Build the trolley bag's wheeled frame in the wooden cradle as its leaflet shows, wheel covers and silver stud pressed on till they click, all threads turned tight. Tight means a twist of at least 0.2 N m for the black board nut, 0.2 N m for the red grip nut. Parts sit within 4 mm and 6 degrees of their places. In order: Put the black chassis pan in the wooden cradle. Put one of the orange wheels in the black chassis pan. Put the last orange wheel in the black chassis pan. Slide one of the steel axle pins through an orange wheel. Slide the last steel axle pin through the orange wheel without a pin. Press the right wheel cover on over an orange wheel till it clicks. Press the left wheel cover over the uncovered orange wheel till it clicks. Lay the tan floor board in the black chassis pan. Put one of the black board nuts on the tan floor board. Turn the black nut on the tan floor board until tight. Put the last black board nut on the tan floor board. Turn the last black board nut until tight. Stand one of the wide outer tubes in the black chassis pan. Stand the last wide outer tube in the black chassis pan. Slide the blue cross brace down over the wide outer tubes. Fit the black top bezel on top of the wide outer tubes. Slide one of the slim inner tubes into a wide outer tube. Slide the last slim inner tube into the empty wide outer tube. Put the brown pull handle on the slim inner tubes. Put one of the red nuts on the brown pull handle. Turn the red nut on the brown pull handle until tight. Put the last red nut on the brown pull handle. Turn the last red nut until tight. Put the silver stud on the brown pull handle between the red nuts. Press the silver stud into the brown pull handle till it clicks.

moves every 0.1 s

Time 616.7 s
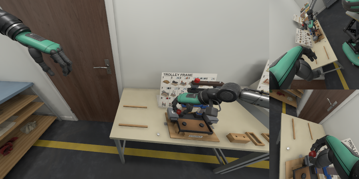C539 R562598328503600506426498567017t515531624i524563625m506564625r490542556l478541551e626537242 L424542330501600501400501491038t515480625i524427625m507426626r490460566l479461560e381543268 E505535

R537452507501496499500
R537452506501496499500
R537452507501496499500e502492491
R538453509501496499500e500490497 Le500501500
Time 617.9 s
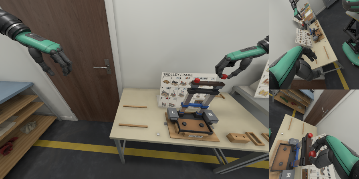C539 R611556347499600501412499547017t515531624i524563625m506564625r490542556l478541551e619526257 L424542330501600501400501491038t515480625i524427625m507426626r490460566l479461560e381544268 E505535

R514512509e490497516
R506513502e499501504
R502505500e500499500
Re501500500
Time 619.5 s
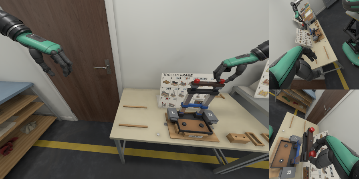C539 R614565349500600499411500546016t515532623i524562625m506563625r490543556l478541551e617528261 L425542330501600501400501491038t515480625i524427625m507426626r490460566l479461560e381544268 E505535

R500502500t501516495m500491496
hold
Rt501515496i499495499
hold
R500501500500513500500m500492497
R501501499500535499500t501513496
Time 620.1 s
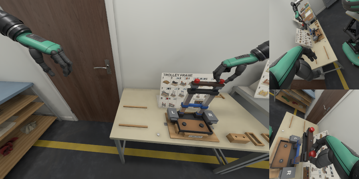C539 R614565349500600500414500551017t514531624i524562625m506563624r490543556l478541551e619528260 L425542330501600501400501491038t515480625i524427625m507426626r490460566l479461560e381544268 E505535

R501501498500551500500t501512496i499496499m500493497e522501453
R500501498501556500500t501511496i499497499
R499501499501555500500t501510497m500494498
R499501500501555500500t501512497m500493498
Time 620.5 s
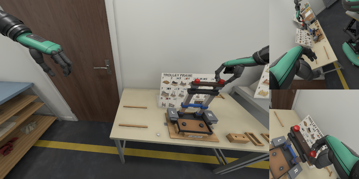C538 R614565349501600499469501595017t514531624i524563625m506564624r490543556l478541551e625529244 L425542330501600501400501491038t515480625i524427625m507426626r490460566l479461560e381544268 E505535

R499501501501555500500t502514496i499495499m500492497
R499501501500556500500t502515495e497492505
R499501500500557500500
R500501500500558500500t501514496
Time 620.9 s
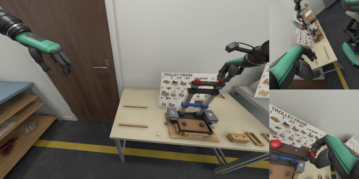C539 R614564348499600500544501590017t515531624i524563625m506564624r490543556l478541551e625526244 L424542330501600501400501491038t515480625i524427625m507426626r490460566l479461560e381544268 E505535

R500501501499559500500t501510497i499496499m500494498e482480537
R499501502499560499500t500504499i500499499m500498499
R499501501499553499500t500499500i500501500m500501500
R500501500499515499500t500499500i500502500
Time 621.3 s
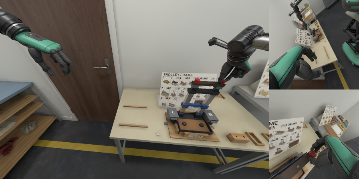C539 R613564349500600501595500532019t514530624i524563625m506565625r490543556l478541551e617520258 L425542330501600501400501491038t515480625i524427625m507426626r490460566l479461560e381544268 E505535

R501501500499472500500t501498500i500502500m500502500e512506480
R502500498499446500500t501498500i500502500m500502500
R501499497500440500500t500497500i500504500m500504500
R501499498501441500500i500503500
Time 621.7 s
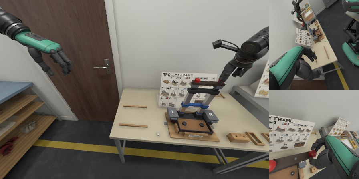C539 R613565349500600499564501576025t515528624i524567625m506567625r490543556l478541551e623524248 L424542330501600501400501491038t515480625i524427625m507426626r490460566l479461560e381544268 E505535

R500500500501442500500t500497500i500503500r500498503l500499501e510512475
R500500501500443500500r500499503l501498505
R501498501501444500500r500498506
R501499500501445501500m500500501r500499505l500499503
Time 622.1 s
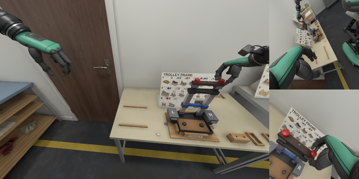C539 R614565348501600498492502600030t515525624i524570625m506569625r490541560l479539555e626528242 L425542330501600501400501491038t515480625i524427625m507426626r490460566l479461560e381544268 E505535

R501498500501445501500t500499501r500500503l500500502
R501498501500444501500t500503500i500496500m500496500r500500504l500500504
R500499502500442501500t500504500m500495500
R498499502500465501500t500505500m500495500
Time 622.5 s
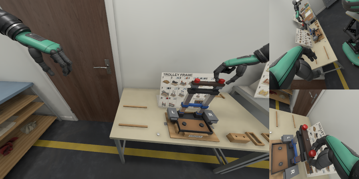C539 R614565349501600499425501566025t515527624i524567625m506566625r490541566l478539559e621528254 L424542330501600501400501491038t515480625i524427625m507426626r490460566l479461560e381544268 E505535

R498500501500508501500t500504500i500496500m500497500e502496492
R500499498500543500500t501507498i499497499m500497498r500500499l501500499
R500499496501555500500t502515495i499493498m499493497r500500497l501500497
R499498498501556500500t503518494i499492498m499492497
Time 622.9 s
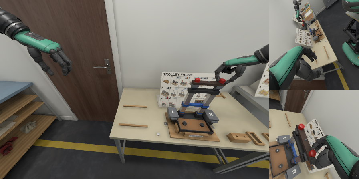C539 R614565348501600499452502588018t514531623i524565625m506563624r490541565l479539559e624528246 L424541330501600501400501491038t515480625i524427625m507426626r490460566l479461560e381543268 E505535

R498499500501555501500t503518494i499491497r500500497l501500497
R498499502501555500500t503516495i498490497r500500497
R498499502501556500500t503516495i498488497m500494498l500500498e498492503
R498498501500557499500t503514496i498490498m501495499r500500497l500500498
